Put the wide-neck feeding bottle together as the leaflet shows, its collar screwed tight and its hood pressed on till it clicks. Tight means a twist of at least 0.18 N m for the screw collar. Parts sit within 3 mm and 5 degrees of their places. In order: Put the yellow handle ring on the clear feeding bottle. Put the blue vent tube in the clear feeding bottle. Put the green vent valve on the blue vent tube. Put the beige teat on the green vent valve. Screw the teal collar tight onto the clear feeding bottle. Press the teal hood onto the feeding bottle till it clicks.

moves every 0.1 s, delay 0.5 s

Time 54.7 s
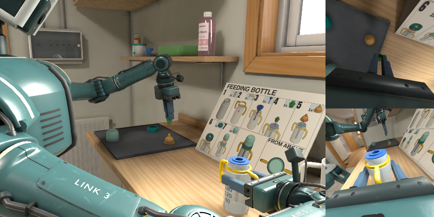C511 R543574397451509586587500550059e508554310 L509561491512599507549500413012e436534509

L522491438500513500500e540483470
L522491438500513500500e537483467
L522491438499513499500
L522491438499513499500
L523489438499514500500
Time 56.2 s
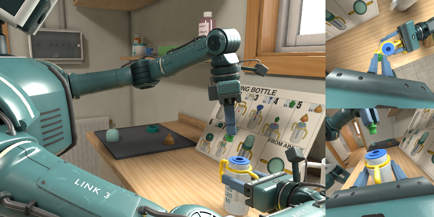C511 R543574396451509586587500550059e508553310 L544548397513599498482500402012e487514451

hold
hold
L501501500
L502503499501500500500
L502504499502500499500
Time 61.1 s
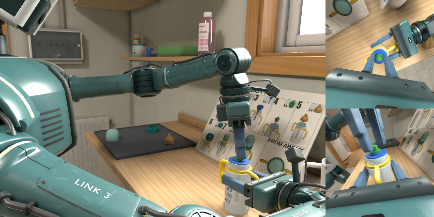C511 R543574396451509586587500550059e508553310 L546557394513599496480498402033e488519449

L482512559500488503500e475507550
L481512559500488503500
L481512559500488503500
R500501500 L481512559500487502500
L482511558500487502500
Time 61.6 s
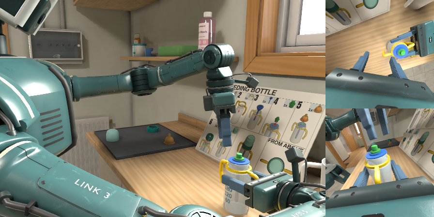C511 R543574397451509586587500550059e508553310 L539557417511599498497498400060e481522470

L482511558500488502500
L481511559500488502500
L481511559500488502500
L482511559500487503500e466500523
L482512558500487503500
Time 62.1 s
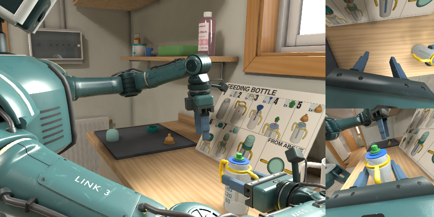C511 R543574397451509586587500550059e508553310 L529563447508600499519498402060e466527491

L482511559500487502500
L482511558500488502500
L481511558500488502500
L482511556500488502500
L484510551500489502500
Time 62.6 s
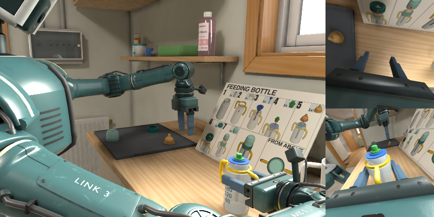C511 R543574396451509586587500550059e508554310 L519569478504600500541499409060e448529504

L488508538500492501500
L492504524500495501500
L497502511
hold
L500500500
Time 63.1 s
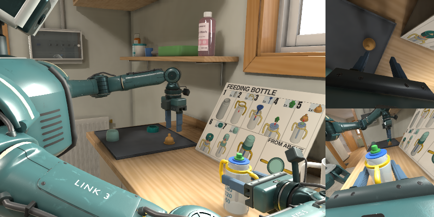C511 R543574396451509586587500550059e508554310 L509575507501600500559500420060e435530510

hold
L500500500
hold
hold
L499505498
L499510496e495498501
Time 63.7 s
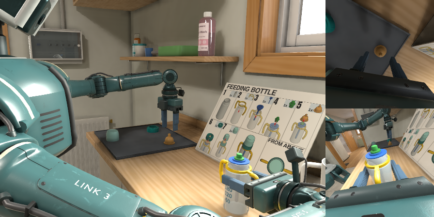C511 R543574396451509586587500550059e508554310 L507576514500600500563500422060e433530510

L499518496e495500501
L500522498e497505500
L500525499
L501522500
L500516500
L500510500
L500505500
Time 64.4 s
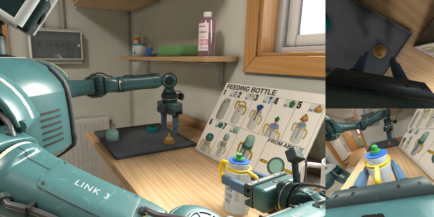C511 R543574396451509586587500550059e508554310 L507583512500600500563500422060e432531510

hold
hold
hold
L500500500500500500471
hold
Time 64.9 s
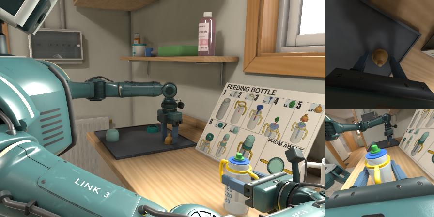C511 R543574397451509586587500550059e508553310 L507590512500600500563500422060e432534510

hold
hold
hold
hold
hold
L500500500500500500494
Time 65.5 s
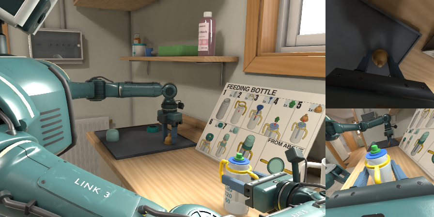C511 R543574396451509586587500550059e508553310 L507590512500600500563500422036e432534510

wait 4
L500492500
L501483498
L505475484
L510472468
L515474453
L518479445500500500500e526495491
L519482440e531493488
L519481439
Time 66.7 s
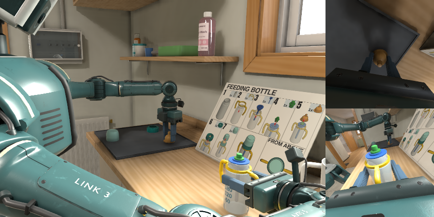C511 R543574397451509586587500550059e508553310 L507586512500600500563500422035e432532510

L519481439
L520482439
L520482440
L519481440
Re500500500 L519481439e537485467
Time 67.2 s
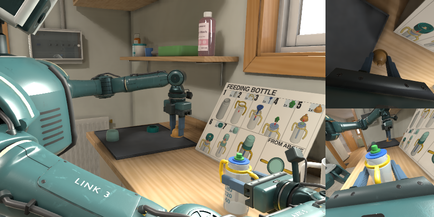C511 R543574397451509586587500550059e508553310 L517573482500600500563500422035e446529505

L519482440e533476465
L520481440
L520481440
L519481439
L519482440
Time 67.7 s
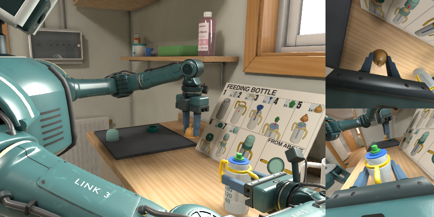C511 R543574397451509586587500550059e508553310 L526564454500600500563500422035e466526491

L519482440
L519483441e517483440
L518487446e511484441
L516494454
L510506472
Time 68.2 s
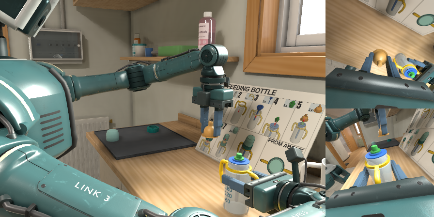C511 R543574397451509586587500550059e508554310 L536554422500600500563501422035e482517466

L505513489
L502512500
L500505501
hold
hold
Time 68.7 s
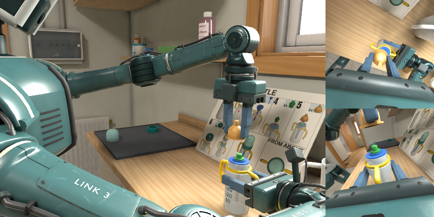C511 R543574396451509586587500550059e508554310 L545548395500600501563501422035e488511439

hold
L500501500
L499503501499500500500
L499505501
L500506501
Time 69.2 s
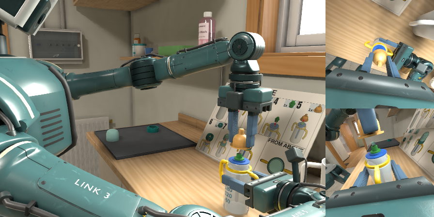C511 R543574396451509586587500550059e508554310 L546552394501600500563500422035e488513439

L500506500
L500506500
L500506500
L500507500
L500506500
L500506500
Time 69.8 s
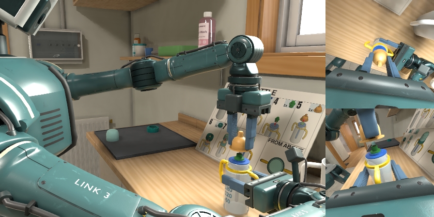C511 R543574396451509586587500550059e508554310 L546554394501600499563499422035e488515441

L500506500
L500506500
L500506500
L500506500
L501506500
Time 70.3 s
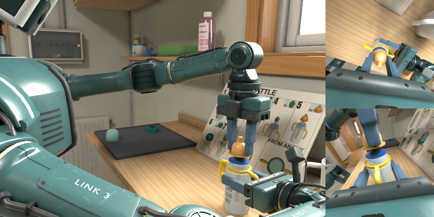C511 R543574396451509586587500550059e508554310 L545557394501600500563499422035e488516441

L501506500
L500504500
L500500500
hold
hold
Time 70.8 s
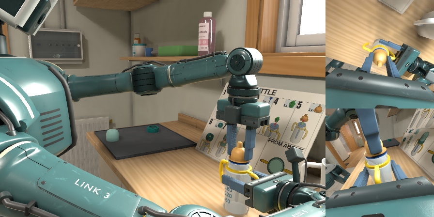C511 R543574397451509586587500550059e508554310 L546560394501600500563499422035e488518442

hold
hold
hold
L500500500500500500519
hold
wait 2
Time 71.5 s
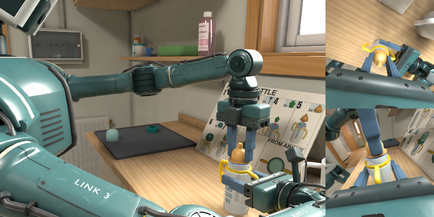C511 R543574396451509586587500550059e508554310 L546560394501600500563499422035e488518442

hold
hold
L500492500
L500483500
L499470501
L497462504500499500526
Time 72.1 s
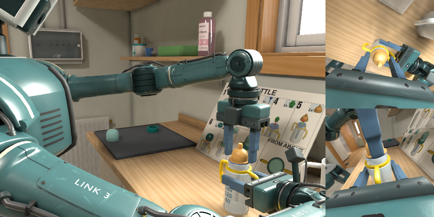C511 R543574396451509586587500550059e508554310 L546560394501600500563499422054e488518442

L493466513500496500500
L488479526500493500500e495489529
L482495541500490500500e490493551
L476507551500487500500e485500563
L473514556500486501500e479502564
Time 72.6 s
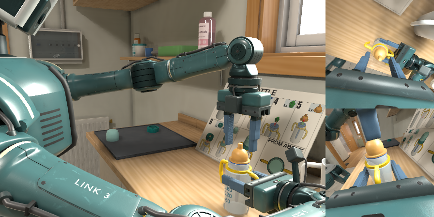C511 R543574396451509586587500550059e508554310 L545549395501600499563499423060e488513441

L473515557500486501500e473501561
L473515557500486501500e470505556
L473515556500485501500e468508551
L472515557500485501500
L473514556500486501500
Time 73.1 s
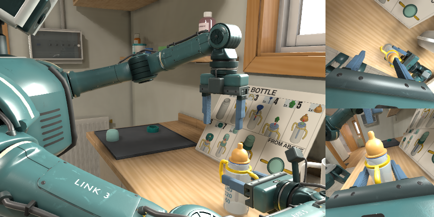C511 R543574396451509586587501550059e508554310 L534548419501600500578499438080e481510466

L473514556500486501500
L474514556500485501500
L473515557500485500500
L473514556500486500500
L473514556500486501500e453507523
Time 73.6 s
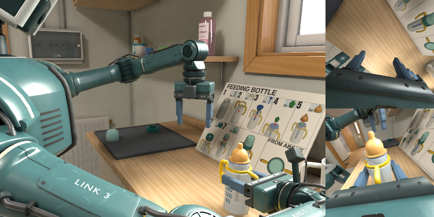C511 R543574396451509586587500550059e508554310 L521554445501600500591499458080e464514492

L474514556500486501500e455504518
L474513555500486501500
L473514556501486500500
L473514557501486500500
L473514556500486500500
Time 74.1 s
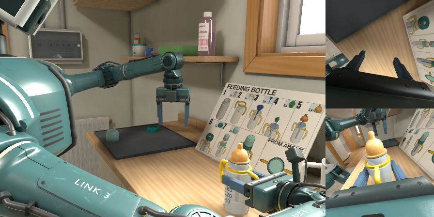C511 R543574396451509586587500550059e508554310 L507562474501600499598499483080e440520508

L474514555500485501500
L474514556500485501500
L474513556500486500500
L473513556501486500500
L474514556501486500500
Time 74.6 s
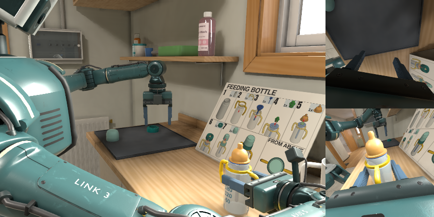C511 R543574396451509586587500550059e508553310 L491570506501600499599500511080e418524513

L477514555500486500500
L487512552500488500500
L500509547500490500500
L520506539501494500500
L534503531501497500500
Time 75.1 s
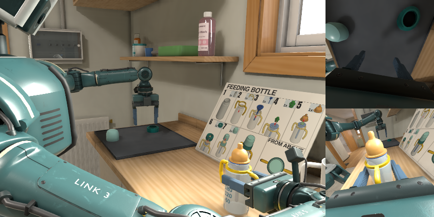C511 R543574396451509586587500550059e508553310 L478576532500600500594500533080e406525513

L534501521
L525500512
L514500505
hold
hold
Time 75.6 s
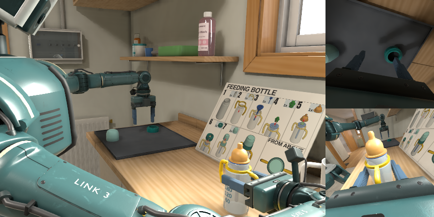C511 R543574397451509586587500550059e508554310 L481580555500600499588500547080e419527513

hold
hold
L501505498e499498501
L501512497
L500519498
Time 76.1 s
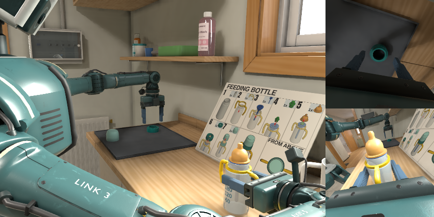C511 R543574397451509586587500550059e508554310 L488580558500600500588500547080e429527511

L500523499
L501519500
L501513500
hold
hold
L500500500
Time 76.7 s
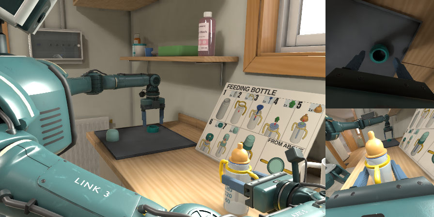C511 R543574397451509586587500550059e508553310 L488586558500600500588500547080e428528511

hold
L500500500500500500464
hold
hold
hold
hold
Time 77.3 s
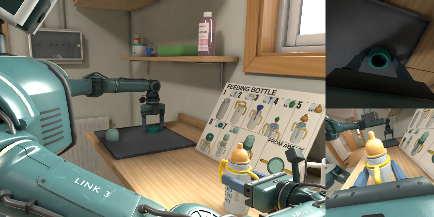C511 R543574397451509586587500550059e508553310 L488591558500600500588500547080e429530511

hold
hold
hold
L500492500
L501484497
